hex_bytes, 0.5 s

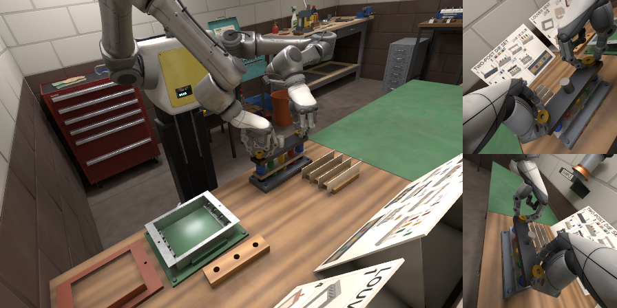R 32 406 641, 0 100 0, 100 0 -10, 21, tips 15 31 134, 26 68 135, 6 68 135, -11 43 68. L 178 407 744, 1 100 1, -30 0 95, 19, tips 15 -31 134, 25 -69 136, 5 -64 134, -11 -44 67. Base. Camera 534, -7 53 85, 99 13 0

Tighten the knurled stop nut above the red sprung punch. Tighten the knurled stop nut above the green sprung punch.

8017FD8018047FBCC0F2080085B7C17F77E67FB7FE7DD7F18008107C88057F9800810800EFBFCE8047E07EE7F282E7DE80A7E681A8007F07C7800800800
